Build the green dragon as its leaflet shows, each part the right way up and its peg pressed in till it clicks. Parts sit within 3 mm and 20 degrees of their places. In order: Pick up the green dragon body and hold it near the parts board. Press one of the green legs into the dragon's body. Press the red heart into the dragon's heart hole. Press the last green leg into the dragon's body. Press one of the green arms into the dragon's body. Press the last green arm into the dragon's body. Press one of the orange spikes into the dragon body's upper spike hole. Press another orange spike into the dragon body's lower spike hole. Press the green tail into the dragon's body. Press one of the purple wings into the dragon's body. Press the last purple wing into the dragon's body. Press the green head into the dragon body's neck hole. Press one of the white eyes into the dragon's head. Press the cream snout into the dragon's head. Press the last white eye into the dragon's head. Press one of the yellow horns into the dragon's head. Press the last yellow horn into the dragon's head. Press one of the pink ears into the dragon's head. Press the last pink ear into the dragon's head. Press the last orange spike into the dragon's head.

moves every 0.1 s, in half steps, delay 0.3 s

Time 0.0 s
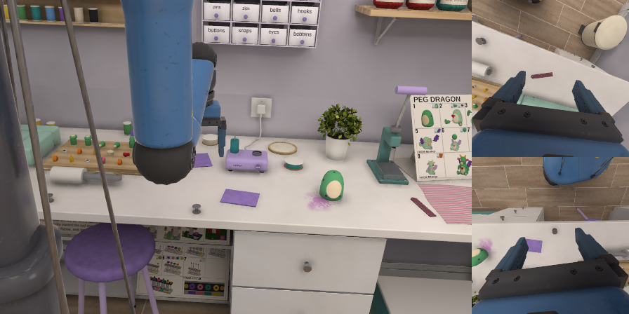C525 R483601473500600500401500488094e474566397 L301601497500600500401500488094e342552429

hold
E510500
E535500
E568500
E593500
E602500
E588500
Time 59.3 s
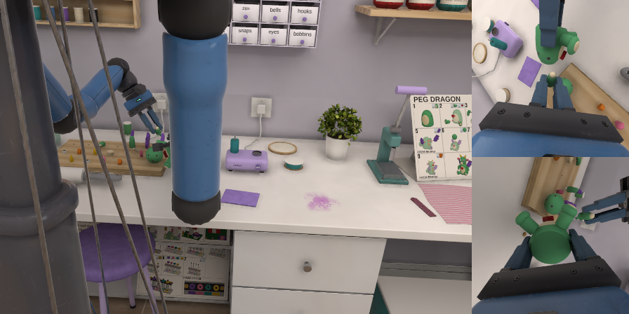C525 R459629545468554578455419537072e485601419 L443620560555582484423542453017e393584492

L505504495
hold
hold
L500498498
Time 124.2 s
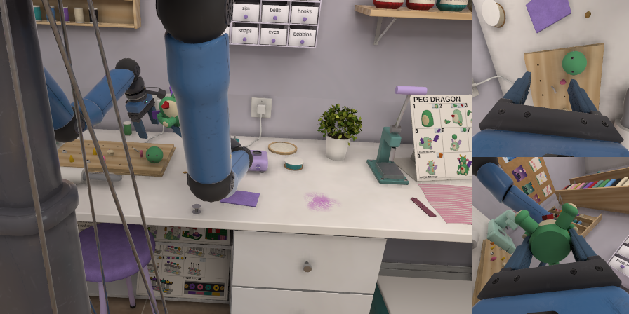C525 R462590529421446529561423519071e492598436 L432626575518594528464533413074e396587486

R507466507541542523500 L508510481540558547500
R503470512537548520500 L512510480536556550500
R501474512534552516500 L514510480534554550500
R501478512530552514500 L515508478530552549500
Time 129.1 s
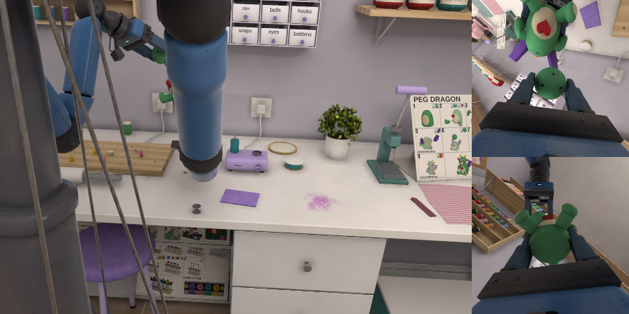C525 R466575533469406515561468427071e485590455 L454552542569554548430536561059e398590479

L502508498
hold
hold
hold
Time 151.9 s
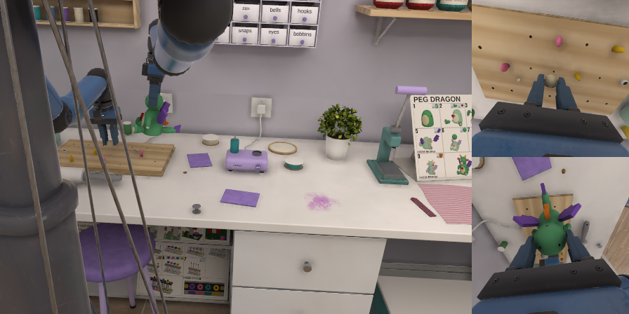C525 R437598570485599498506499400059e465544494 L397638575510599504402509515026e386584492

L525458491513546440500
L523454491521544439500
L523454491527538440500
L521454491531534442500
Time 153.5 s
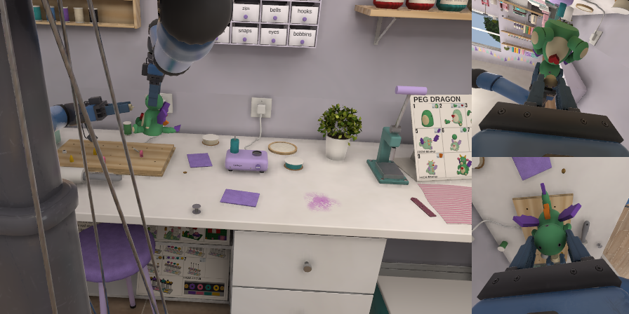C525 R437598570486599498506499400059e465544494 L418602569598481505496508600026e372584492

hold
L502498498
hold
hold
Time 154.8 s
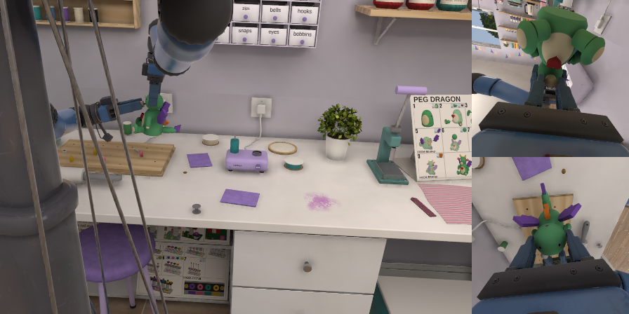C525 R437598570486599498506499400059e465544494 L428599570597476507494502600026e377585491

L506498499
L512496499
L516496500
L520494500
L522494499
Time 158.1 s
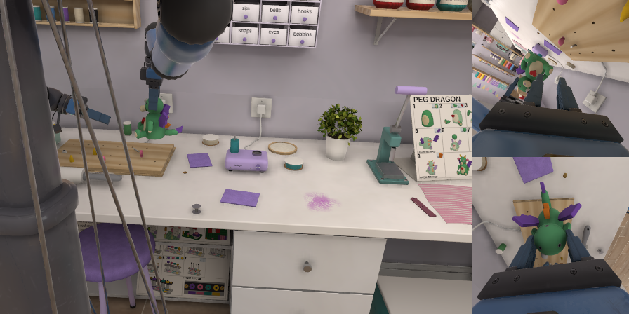C525 R437602570491600500508500400059e464546492 L396618574590543507474541587029e366582493

R500504496501498496500 L427540509468462554500
R500502496501498496500 L426540507471460556500
R500504496501498496500 L426540507477456555500
R502504498501498496500 L426540507485452554500
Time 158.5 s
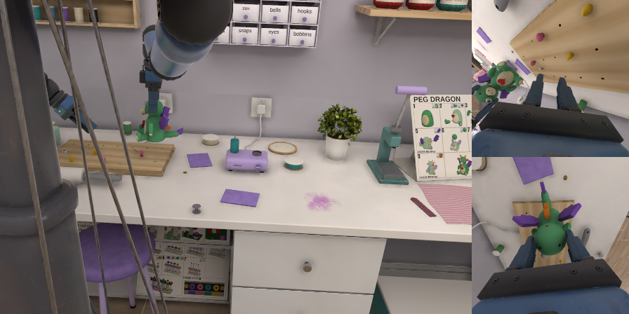C525 R437604569493600500511500401059e463547492 L380628576564577508437546563029e365581495

R501504496501498496500 L430542505490452550500
R500502496502498498500 L436540502495456545500
R500502496500498498500 L452530500498466534500
R500500498500498498500 L470520500500478520500
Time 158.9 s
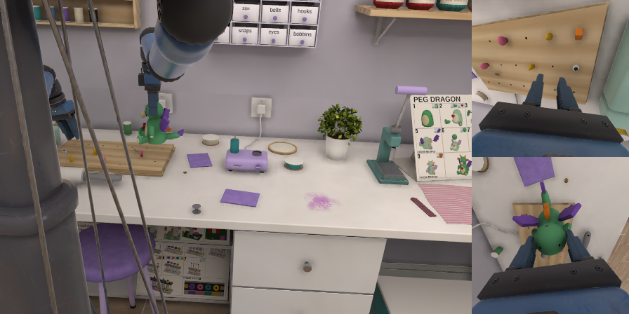C525 R437606569497600501512501401059e462548491 L363637578525596509407521529029e368581495

R500496498 L488510499501490510500
hold
hold
hold
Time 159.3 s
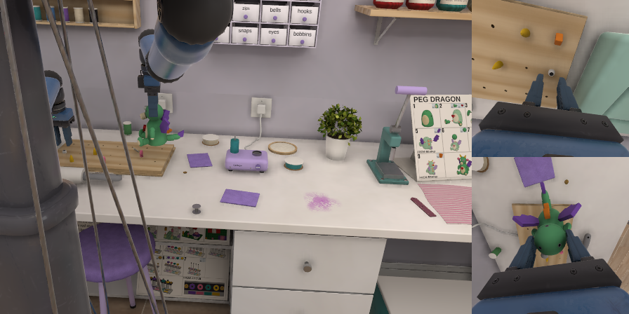C525 R437607568499600501514501401059e462548491 L353643578501599510400501507029e370582494

hold
L500506500
L500512500500498500500
L500520498
L502524498
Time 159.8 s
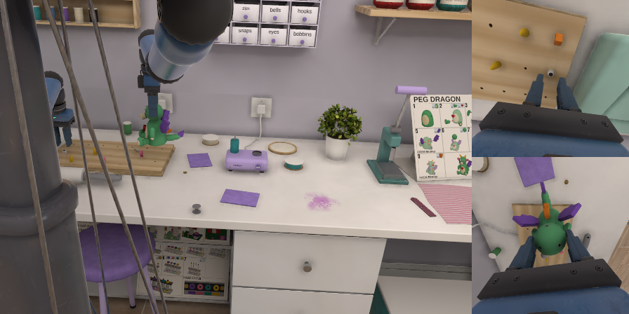C525 R437607568498600501514501401059e462549491 L354643578501599511400500506029e370583494

L502520498
L500514500500500500471
hold
L500500498
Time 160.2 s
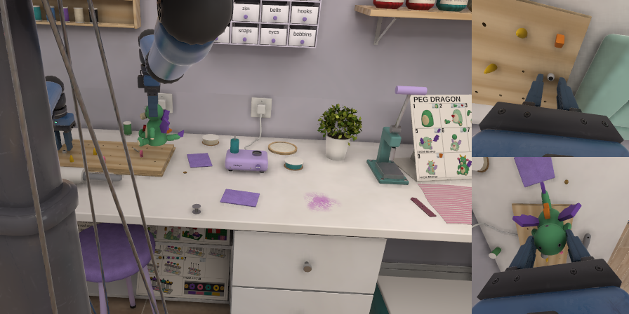C525 R437607568498600501514501401059e462549491 L354647578500599510400500506029e370582494

hold
hold
hold
hold
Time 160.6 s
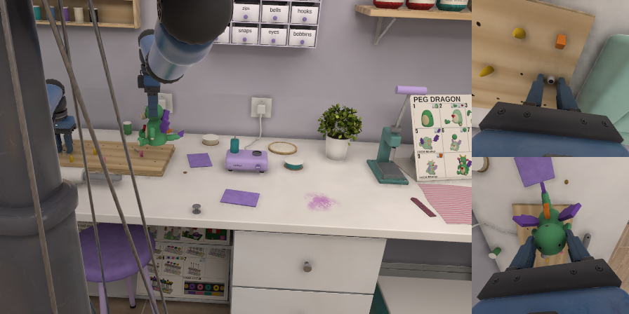C525 R437607568498600501514501401059e462549491 L354649578500599510400500506021e370582494

L500492498
L500484498
L500472498
L504462500502502498500
L522456495507508491500
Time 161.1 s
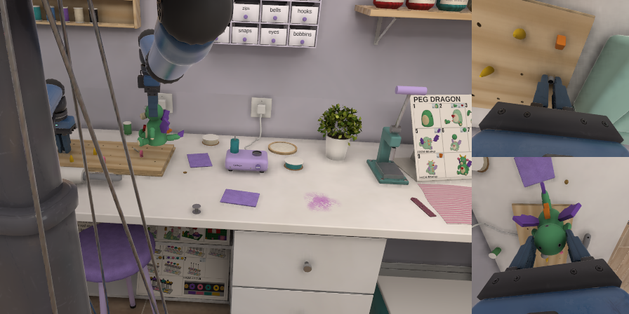C525 R437607568498600501514501401059e462549491 L354649578500599510400500506013e370582494

L543454491512518484500
L567454486521528475500
L587454483528536466500
L598452478536540463500
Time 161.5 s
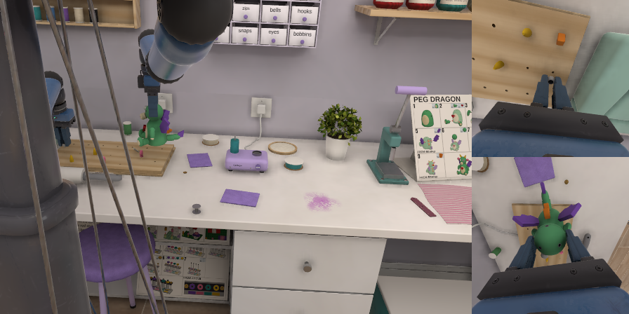C525 R437607568498600501514501401059e462548491 L356641578504599513400503508013e370584492

L600448478542540465500
L599446474548538468500
L599444472551534470500
L599440470551530470500
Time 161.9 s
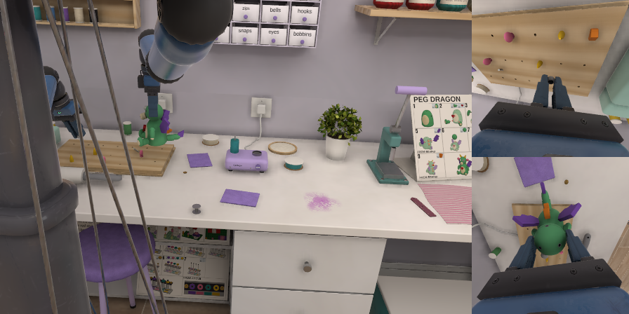C525 R437607568498600501514501401059e462548491 L373631574530591528408519535013e373591481

L597438468551524472500
L595438466551518472500
L592436464551514472500
L588438465545512472500
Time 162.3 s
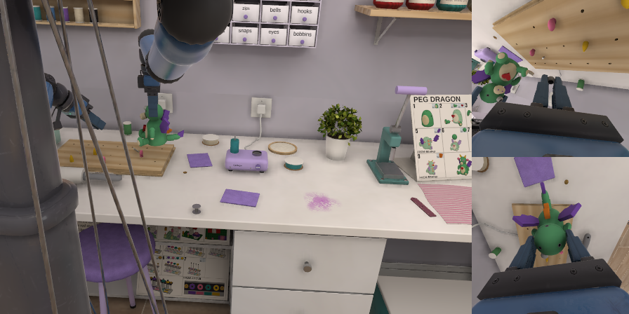C525 R437607568498600501514501401059e462548491 L395619569558567546426519564013e377597465

L583446470539508475500
L569464485528504482500
L552482498517502488500
L535496506
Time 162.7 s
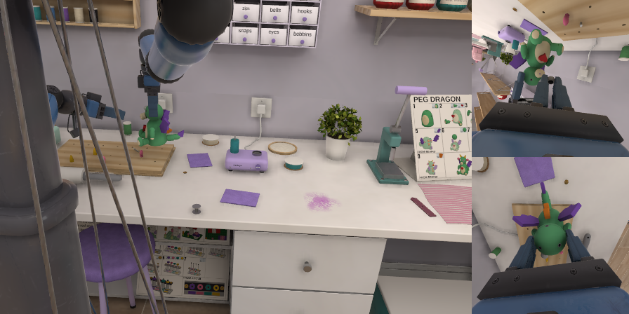C525 R437607568498600501514501401059e462548491 L415605561574535558437507577013e381601449

L519502508
L507502505502500500500
L502500500
hold
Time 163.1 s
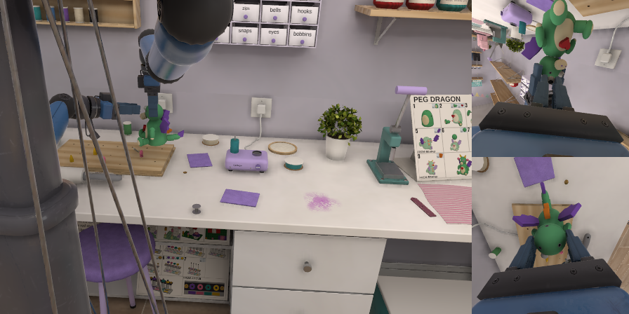C525 R437607568498600501514501401059e462549491 L427601560578519560439502579013e382601446

hold
L504500501
L509500505498502500500
L513502506
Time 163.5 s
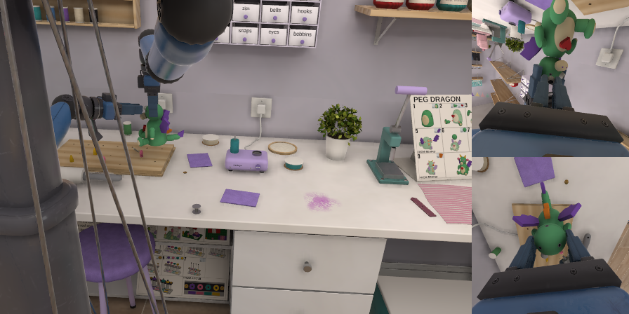C525 R437607568498600501514501401059e462549491 L428601561578518560439501579013e382601446

L511502505
L509502505
L506500503
L504500501
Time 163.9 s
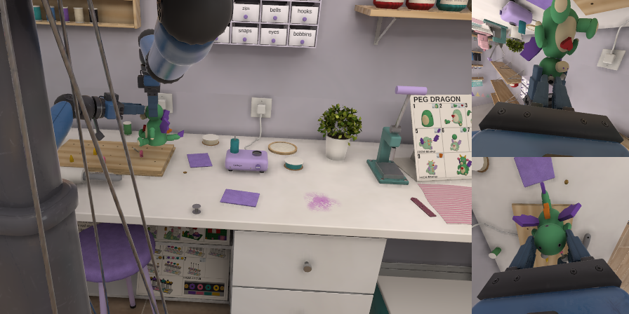C525 R437607568498600501514501401059e462549491 L430601562578519559439502580013e382601448

hold
hold
L500498498
hold
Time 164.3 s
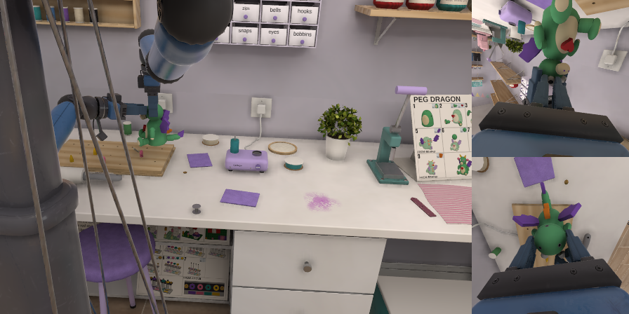C525 R437607568499600501514501401059e462549491 L431602563578519559439502580013e382601449

L504500501
L508502503
L511502507
R498496498500500500500 L513504508
L513504510
L515504510
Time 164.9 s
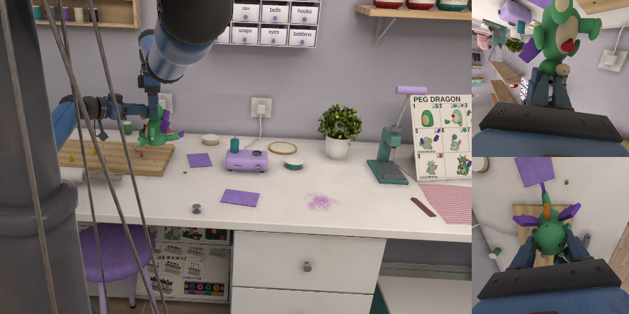C525 R438607568499600501514501401059e462549491 L432602563578519559439502579013e382601449

hold
hold
hold
L504500501500498502500
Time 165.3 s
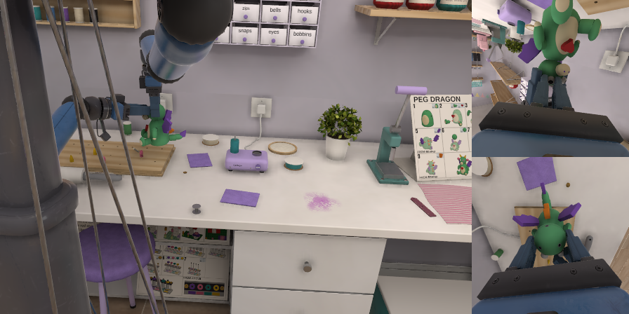C525 R439607569500600502513502401059e462548491 L434603565578519559440502580013e382600450

L498498498
L495496495498498502500
L493494495498498502510
L496496497500500502508
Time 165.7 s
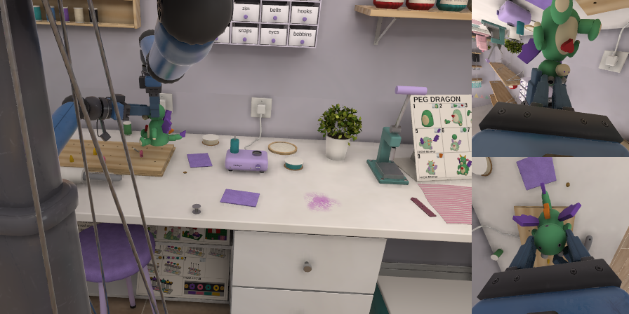C525 R439607569500600502513502401059e462548491 L433603564578520560439501579013e382601450

L498498496500500500500
hold
hold
L497494490
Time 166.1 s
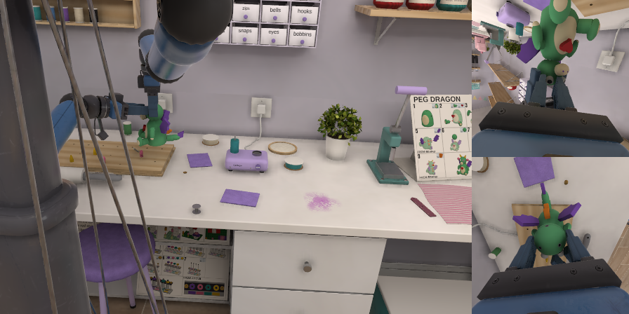C525 R438607568499600501514501401059e462548491 L432602564577521560438501578022e382601449

L488492485
R500496500502504500500 L475492479500502502500
R500496498500510500500 L465494478501504506500
R500496496500522500500 L462504487501506512500
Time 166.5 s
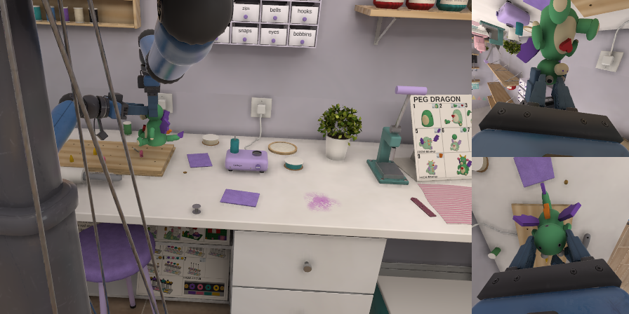C525 R437607568499600501514501401059e462549491 L431602563577522561438501578021e382601449

R501496496500534498500 L464516500500508518506
R501500494500546498500 L465526510499512526500
R501500494500552498500 L466536516500514530500
R501500494500554498500 L466538518498516531500
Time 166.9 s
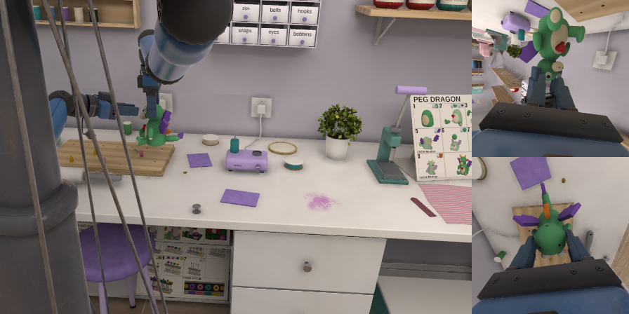C525 R437607568499600501501501400059e462549491 L424602560577526558440497580021e382601447

R501498494500556500500 L466536518496516531500
R501498492502558500500 L466536516494516531500
R501500492502556498500 L466536516494516531500
R501500492500556498500 L466534516494516529500
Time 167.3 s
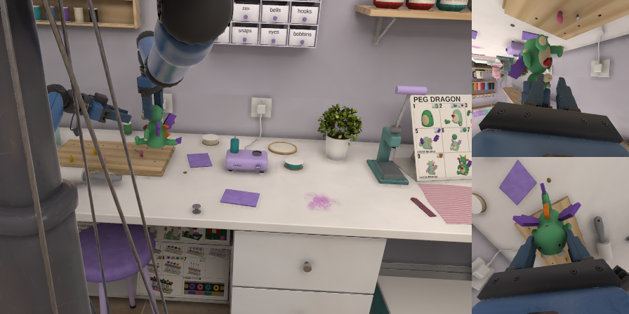C525 R438608567501600501462501408059e461551490 L416610564575544549452486587027e380600455

R501500492500556500500 L464534515492516529500
R501500492502556500500 L464534515489516528500
R499500492502556500500 L463532513489516528500
R499502492502556500500 L461530513489516528500
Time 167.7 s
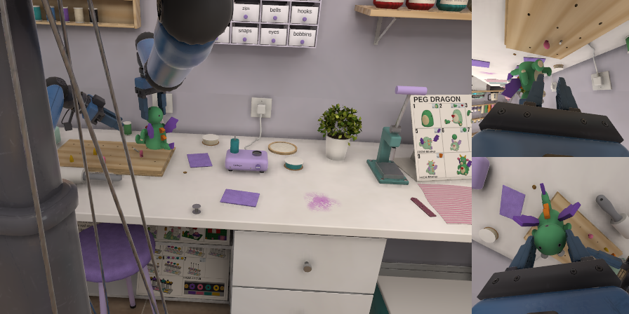C525 R438609565502600501426502433059e461553488 L408619568569562537467481593027e378597466

R501502492502556500500 L461530511489514526500
R501504492502556498500 L461530511487514526500
R499506492504556500500 L461530511487514526500
R499510492504556501500 L461528511487514526500
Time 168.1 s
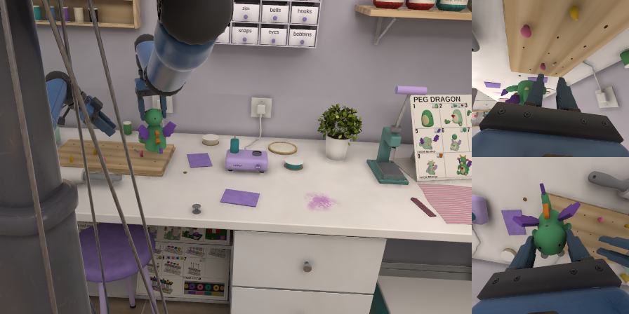C525 R438610564503600501405503470059e461555487 L400626571558578523483484597027e377593477

R499514490502554502500 L459528509487514528500
R497518490500546502500 L461526509489512528500
R497524492502538504500 L463524507489512524500
R497528494502526502500 L470516506492510517500
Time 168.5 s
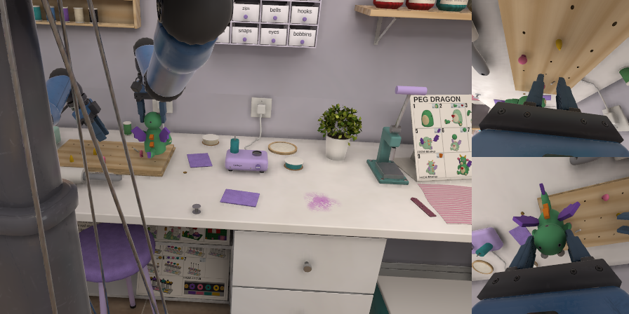C525 R438613562504600502401503513059e461558485 L391633573544590509496491600027e376587488

R500530496500512502500 L482508504496506513500
R500524496500504500500 L492502501
R502516498500502500500
R500508498
